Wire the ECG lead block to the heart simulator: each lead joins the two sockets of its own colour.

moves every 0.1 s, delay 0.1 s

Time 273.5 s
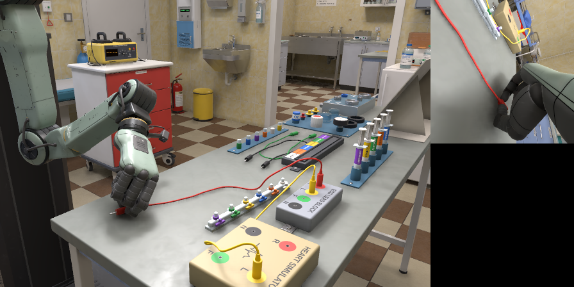C519 R454591407462587468555493416000t522542629i525569631m508553578r487550570e384580475

R505472496499504493500t500503498i500497498
R509467493498507489500i500497499r500501499
R512466490498508487500m500500501r500501500
R515468488498508485500r500500501
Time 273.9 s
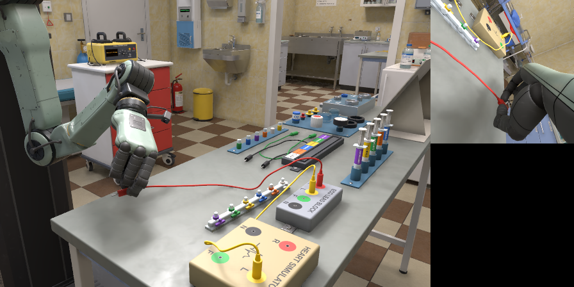C519 R458578404473591469545484412000t522542628i524569631m508554576r487551568e392580472

R517471486498509484500t501503499
R519475486499509483500m500500501
R520478486499509482500
R521481485498509482500
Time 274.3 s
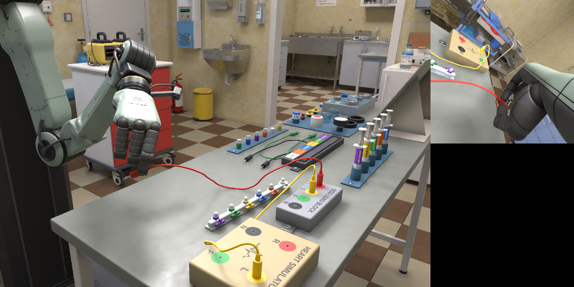C519 R467566398494595470527473407000t522542628i524569631m508554578r487551569e401578467

R523483485499509482500
R524486486499508482500t501504498i501497498
R525489486499508481500t501505498i501496498m500500499r500500499
R525491487500508481500t501506497i501495497
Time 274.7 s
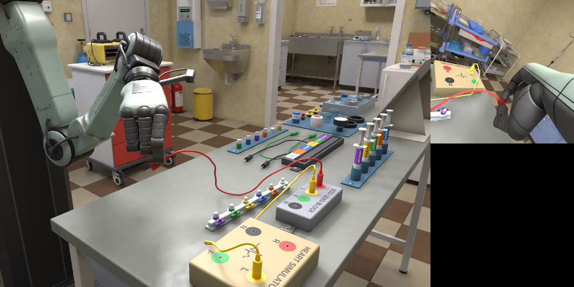C519 R479560391516594469506467406000t522542628i525568631m508554578r487551569e407576464

R525492487500508481500m500500498
R526494486501508480500t501507497i501494497r500501499
R527496486501507480500
R528498486501507481500t501508497i501493497
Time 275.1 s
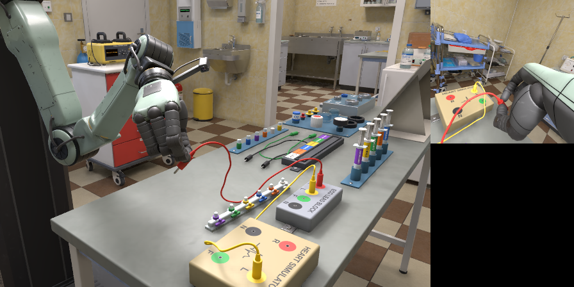C519 R492557385539586467485471406000t522542628i525568631m508554576r487552567e411575461

R528500486501507481500
R529502486502506481500
R529504486502506481500
R529506486502506481500
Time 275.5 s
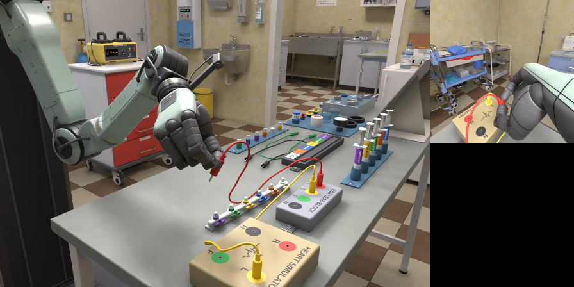C519 R505557379559573464468481407000t522542629i524569631m508554576r487552567e415573459

R530509486502505481500
R531513485503505482500
R530517485503504484500
R527521486502503488500
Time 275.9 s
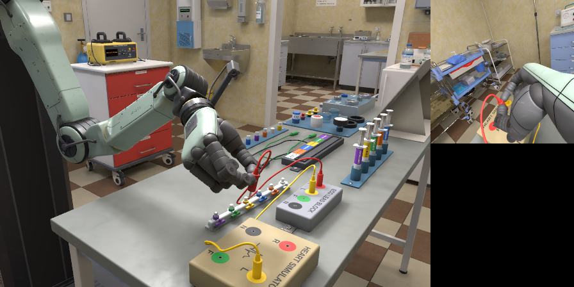C519 R520562372573557462458495410000t522542629i524569631m508554576r487552567e419571457

R524523488501502491500
R518523491501501495500
R513521494
R508516496
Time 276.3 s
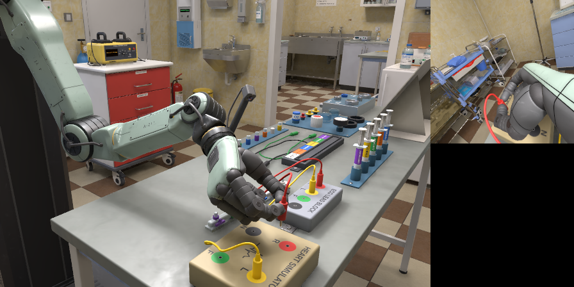C519 R529571367577551462455500411000t522542629i524569631m508554576r487552567e422569455

R504511498
R501505499t501506497i501494496
R500501500t501504498i501496497
Rt501503499i501497498m500500501r500499501
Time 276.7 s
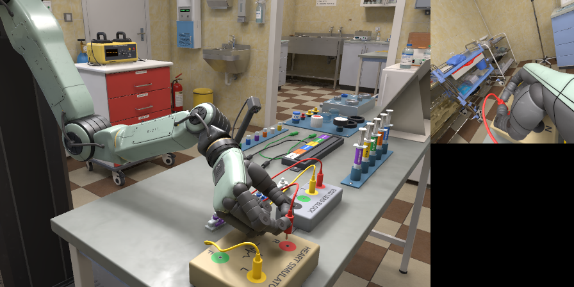C519 R530574367577551462456500410000t522542629i524569631m508554576r487552567e423569455

Rm500500502r500499502
R500501500
R501503499501500500500m500500502
R503505499503500500500
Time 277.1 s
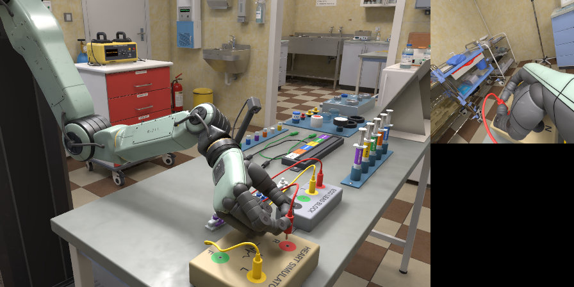C519 R530575367577551462456500410000t522542629i525569631m508554578r487551569e423569455

R502506499
R501506500
R500504500
R500503500
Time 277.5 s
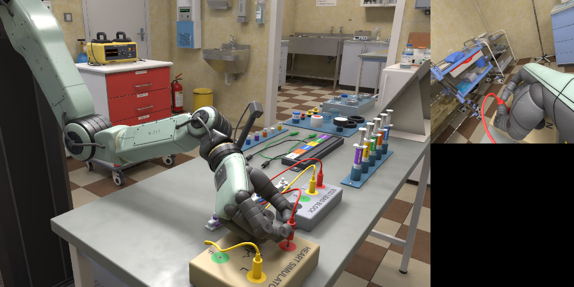C519 R531577367577552463456502410000t522542629i525569631m508554579r487551569e423569454

R500503500
R500503500
hold
hold
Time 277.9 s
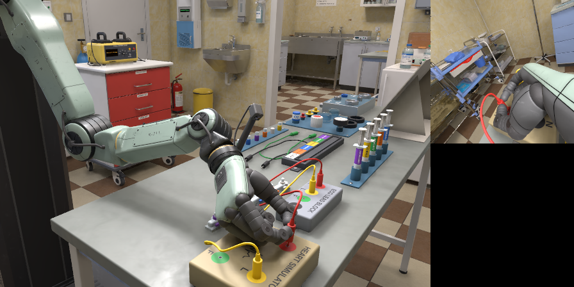C519 R531578367577552463456502410000t522542629i525569631m508554579r487551569e423569454

hold
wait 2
R500502500t500504498i500496498
R500503500m500500499
R500503500
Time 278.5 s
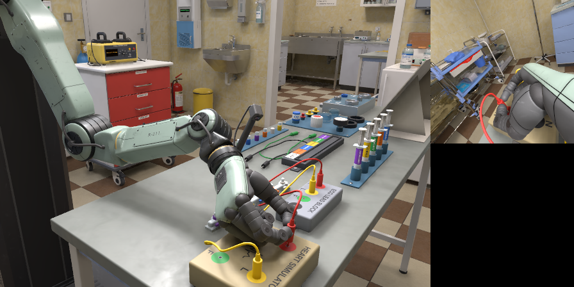C519 R531579367577552463456502410000t522542629i524569631m508554578r487551569e423569454

R500504500t500506498i501495498m500500498r500500499
R500505500i501494497
Rt501507497i502493497r500501499
R500505500t501508496i502492496m500500499
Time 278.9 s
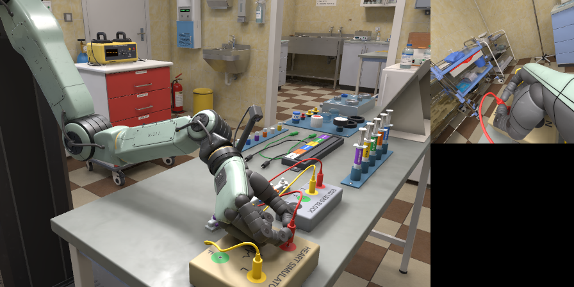C519 R530579367577552463456502410000t522542629i525569631m508554577r486551568e423569454

Rt501509495i502491495
hold
hold
Rt501512494i501489493
